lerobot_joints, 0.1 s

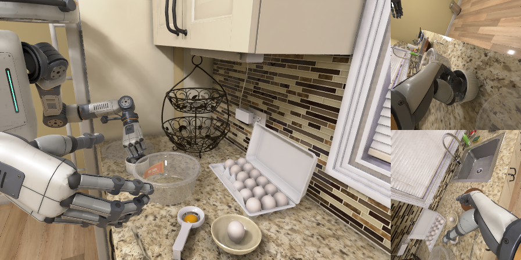R joints 29 19 1 117 -132 82 -97, 513 -95 320, 26 92 -28, 88 -35 -34, 96, tips 15 -12 123, 21 106 124, 4 106 125, -13 107 122, -28 104 102. L joints -38 20 53 113 80 -88 -102, 210 374 43, 28 13 -95, -43 90 0, 22, tips 14 -21 124, 15 -72 125, 6 -44 71, -10 -40 63, -21 -40 57. Torso joints 721. Camera 710 -327 477, -33 88 -34, 93 36 3
{"right_j1.pos": 28.8, "right_j2.pos": 18.6, "right_j3.pos": 0.5, "right_j4.pos": 117.1, "right_j5.pos": -131.7, "right_j6.pos": 81.6, "right_j7.pos": -96.7, "right_grip.pos": 100, "right_thumb_x.pos": 14.9, "right_thumb_y.pos": -12.0, "right_thumb_z.pos": 123.1, "right_index_x.pos": 21.1, "right_index_y.pos": 105.6, "right_index_z.pos": 124.2, "right_middle_x.pos": 3.9, "right_middle_y.pos": 106.3, "right_middle_z.pos": 125.3, "right_ring_x.pos": -12.6, "right_ring_y.pos": 106.7, "right_ring_z.pos": 121.6, "right_little_x.pos": -28.2, "right_little_y.pos": 104.3, "right_little_z.pos": 102.2, "left_j1.pos": -37.7, "left_j2.pos": 19.9, "left_j3.pos": 53.1, "left_j4.pos": 113.4, "left_j5.pos": 80.4, "left_j6.pos": -88.2, "left_j7.pos": -102.1, "left_grip.pos": 23, "left_thumb_x.pos": 14.4, "left_thumb_y.pos": -20.6, "left_thumb_z.pos": 124.4, "left_index_x.pos": 15.1, "left_index_y.pos": -71.9, "left_index_z.pos": 125.3, "left_middle_x.pos": 6.2, "left_middle_y.pos": -43.7, "left_middle_z.pos": 70.7, "left_ring_x.pos": -9.9, "left_ring_y.pos": -40.4, "left_ring_z.pos": 63.0, "left_little_x.pos": -21.4, "left_little_y.pos": -39.9, "left_little_z.pos": 56.9, "t1.pos": 720.8}

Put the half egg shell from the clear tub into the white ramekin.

{"right_j1.pos": 28.8, "right_j2.pos": 18.6, "right_j3.pos": 0.6, "right_j4.pos": 117.1, "right_j5.pos": -131.7, "right_j6.pos": 81.6, "right_j7.pos": -96.7, "right_grip.pos": 100, "right_thumb_x.pos": 14.9, "right_thumb_y.pos": -12.0, "right_thumb_z.pos": 123.1, "right_index_x.pos": 21.1, "right_index_y.pos": 105.6, "right_index_z.pos": 124.2, "right_middle_x.pos": 3.9, "right_middle_y.pos": 106.3, "right_middle_z.pos": 125.3, "right_ring_x.pos": -12.6, "right_ring_y.pos": 106.7, "right_ring_z.pos": 121.6, "right_little_x.pos": -28.2, "right_little_y.pos": 104.3, "right_little_z.pos": 102.2, "left_j1.pos": -38.5, "left_j2.pos": 21.2, "left_j3.pos": 55.9, "left_j4.pos": 117.1, "left_j5.pos": 82.6, "left_j6.pos": -90.1, "left_j7.pos": -98.3, "left_grip.pos": 36, "left_thumb_x.pos": 14.4, "left_thumb_y.pos": -9.6, "left_thumb_z.pos": 124.4, "left_index_x.pos": 15.1, "left_index_y.pos": -83.9, "left_index_z.pos": 125.3, "left_middle_x.pos": 6.3, "left_middle_y.pos": -43.7, "left_middle_z.pos": 72.7, "left_ring_x.pos": -9.9, "left_ring_y.pos": -40.4, "left_ring_z.pos": 64.0, "left_little_x.pos": -21.4, "left_little_y.pos": -39.9, "left_little_z.pos": 57.8, "t1.pos": 720.9}
